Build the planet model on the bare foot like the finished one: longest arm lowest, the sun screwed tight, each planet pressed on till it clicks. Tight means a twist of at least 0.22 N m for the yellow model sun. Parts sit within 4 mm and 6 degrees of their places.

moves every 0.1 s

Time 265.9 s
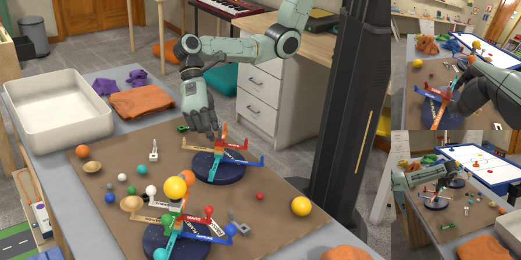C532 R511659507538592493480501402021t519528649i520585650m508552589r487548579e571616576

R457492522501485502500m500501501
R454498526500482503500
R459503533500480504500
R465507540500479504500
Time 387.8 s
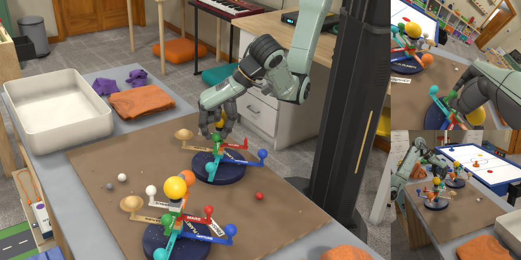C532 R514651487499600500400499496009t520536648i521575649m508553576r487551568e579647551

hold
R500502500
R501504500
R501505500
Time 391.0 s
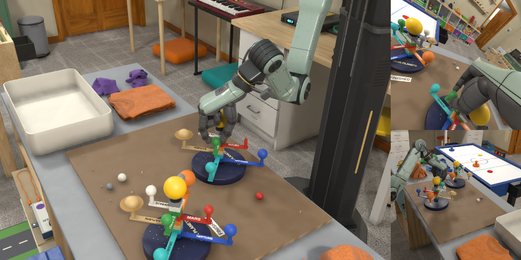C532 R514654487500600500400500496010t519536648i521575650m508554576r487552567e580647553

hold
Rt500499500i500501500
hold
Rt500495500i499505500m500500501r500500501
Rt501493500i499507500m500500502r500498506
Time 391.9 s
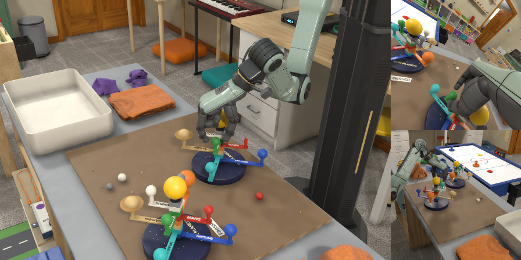C532 R514653487500600500400500496020t520529648i520584650m508551587r487548578e580647552

R500495501m500500503
R500486501m500501502
R504486491500496500500
R510496476500488500500
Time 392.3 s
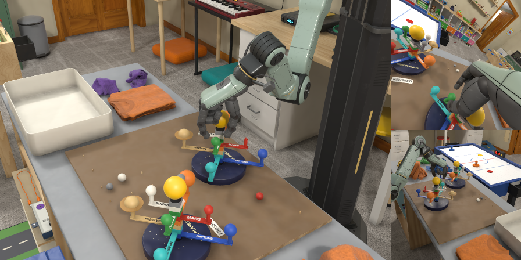C532 R516649484500600500400500490021t520528648i520585650m508552589r487548579e579646550

R517511467500483500500
R523526466500482500500
R529536475500484500500
R534541489499489500500
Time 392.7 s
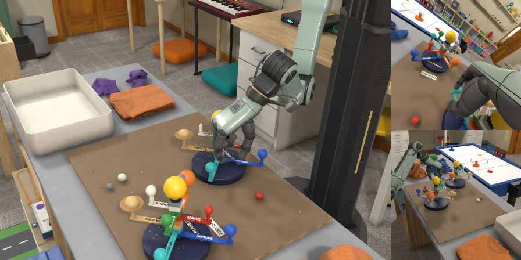C532 R527661472500600501406500466021t520528648i520585650m508552589r487548579e583647551

R536543500499494500500
R535541506499497500500
R529534508499498499500
R520524507
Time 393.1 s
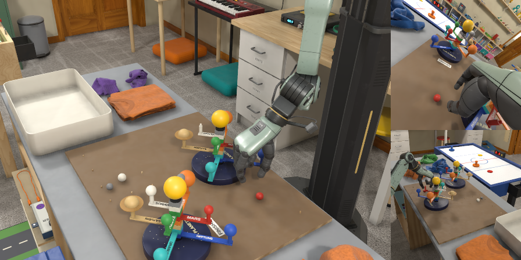C532 R540676474500600500408500462021t520528648i520585650m508552589r487548579e593653564

R512514504
R505506502500500500500
hold
hold
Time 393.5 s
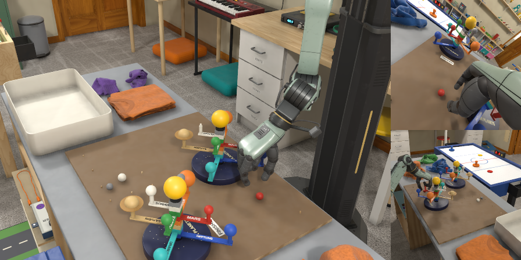C532 R543680475500600500408500462021t520528648i520585650m508552589r487548579e594654567

R501503494
R503507489
R505511487t500506499i500494499m500500499r500500499
R505514487t500500501i499500500m500500501r500500501
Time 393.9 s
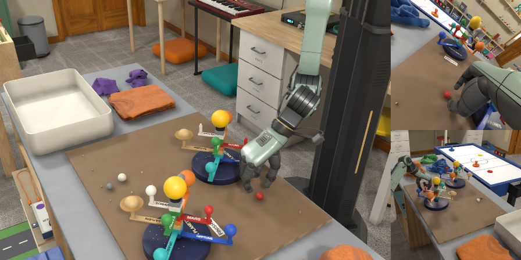C532 R545684470500600500408500462017t520531648i520582649m508552589r487548579e594653565

R503513490t500499500i499500500m500500501r500500501
R502510495t500509498i501491498m500500498r500500499
R501505498t500501500i500500501m500501500r500501500
Rt500502500i500499500m500501500r500500499
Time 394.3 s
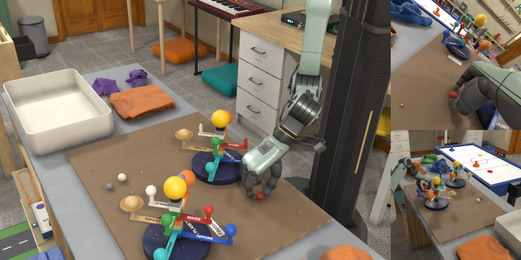C532 R545687468500600500408500462014t520534648i520581650m508553589r487549579e594653563

Rt500495501i500504501m500500501r500500501
Rt500497501i500501500
Rt500499501i500500501
Rt500504500i500496500
Rt500508500i500492500
Rt500507500i500494500
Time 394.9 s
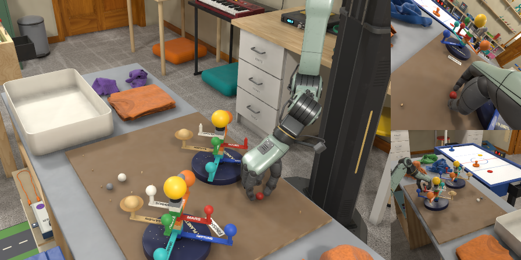C532 R545687468500600500408500462011t519535649i521578650m508552589r487549580e594653564

Rt500504500i501495500
Rt500501500
Rt500502499i500496499r500500499
Rt501507498i501493498m500500497r500500497
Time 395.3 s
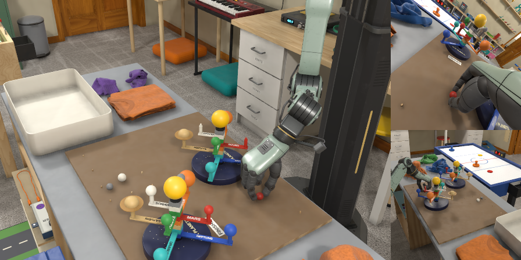C532 R545687468500600500408500462007t519537649i521575650m508552589r487549580e594653564

R500499500t501508497i501491497m500500496r500500496
R500494500t500509498m500500496r500500496
R500488500m500500496r500500497
R500484500t501509498m500500496r500500497
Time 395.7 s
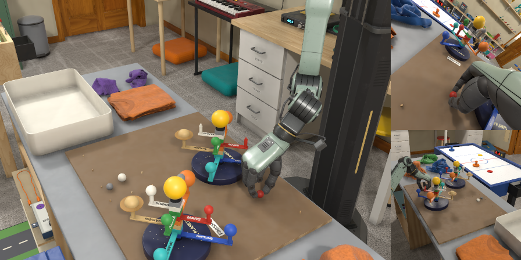C532 R545685468500600500408500462006t519538648i521573650m508553584r487549575e594653563

R500484500m500500496r500500497
R500491500m500500496r500501497
Rm500500496r500501497
hold
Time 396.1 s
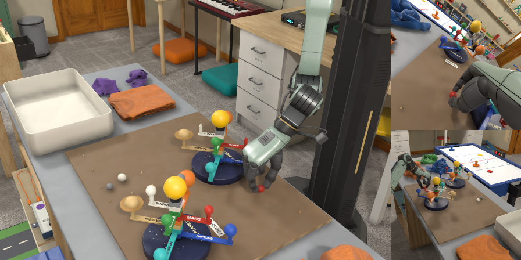C532 R545680468500600500408500462006t519538648i521574650m508553579r487550571e594652562

R500500501i501492498m500501497r500501497
R500498501500499500500
R500492501500495500500
R499485503500490500500r500501499
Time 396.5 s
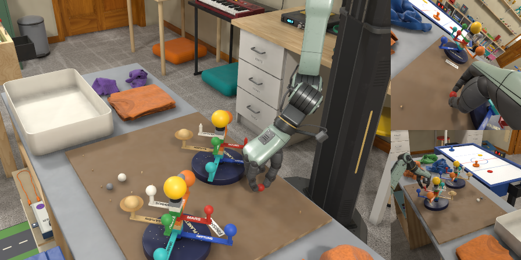C532 R545679468500600500409500459006t519538648i521574650m508554576r487551568e594653562

R497477510500482500500
R495471519500476500500
R494470526500473500500
R493471530500471499500
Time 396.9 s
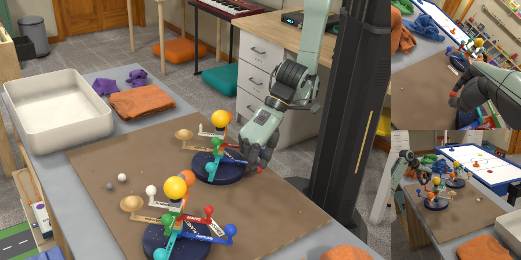C532 R543667476499600500428500431006t519538648i521574650m508554576r487551567e592654568

R492473532500471499500
R491476533500472500500
R491481534501472500500
R491486533501474499500
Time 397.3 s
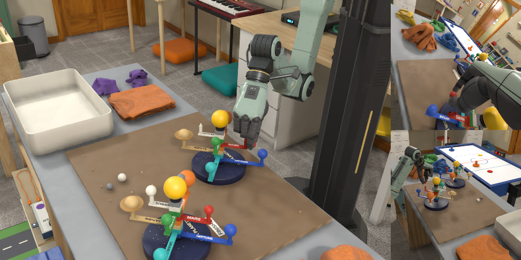C532 R540657488499600499460499408006t519538648i521574650m508554576r487551567e588654572

R492492526501480499500
R495498518501487499500
R498500509501493499500
R499500503
